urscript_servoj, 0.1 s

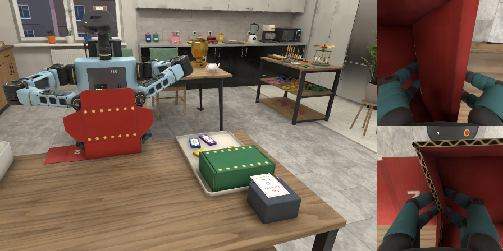R joints 85 36 -91 104 86 -88 -22, 446 -103 815, -1 -1 -100, 0 100 -1, 0, tips 18 -2 129, 19 13 129, -19 7 127, -19 -7 127. L joints 109 33 -118 103 104 -67 -25, 453 102 819, 0 -5 -100, -2 100 -5, 59, tips 19 27 112, 19 -48 131, -19 -45 129, -19 28 112. Torso joints 583. Base. Camera 1531 31 1371, -88 27 -40, 28 96 2
servoj([1.4897, 0.6211, -1.5847, 1.8083, 1.4985, -1.5358, -0.3831]) # right
rq_move(255) # right
set_thumb([0.018, -0.002, 0.129]) # right
set_index([0.019, 0.013, 0.129]) # right
set_middle([-0.019, 0.007, 0.127]) # right
set_ring([-0.019, -0.007, 0.127]) # right
servoj([1.9000, 0.5710, -2.0561, 1.8062, 1.8102, -1.1735, -0.4320]) # left
rq_move(121) # left
set_thumb([0.019, 0.027, 0.112]) # left
set_index([0.019, -0.048, 0.131]) # left
set_middle([-0.019, -0.045, 0.129]) # left
set_ring([-0.019, 0.028, 0.112]) # left
set_torso([0.583])
set_base([0.000, 0.000, 0.0000])

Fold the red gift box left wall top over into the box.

servoj([1.4761, 0.6189, -1.5976, 1.8096, 1.4772, -1.5161, -0.3749]) # right
set_thumb([0.018, 0.002, 0.128]) # right
set_index([0.019, 0.007, 0.127]) # right
set_middle([-0.019, 0.000, 0.124]) # right
set_ring([-0.019, 0.000, 0.124]) # right
servoj([1.9017, 0.5231, -2.0726, 1.7796, 1.7946, -1.2144, -0.4096]) # left
rq_move(191) # left
set_thumb([0.019, 0.017, 0.108]) # left
set_index([0.019, -0.015, 0.127]) # left
set_middle([-0.019, -0.012, 0.123]) # left
set_ring([-0.019, 0.012, 0.105]) # left
set_torso([0.582])
set_base([0.000, 0.000, -0.0001])
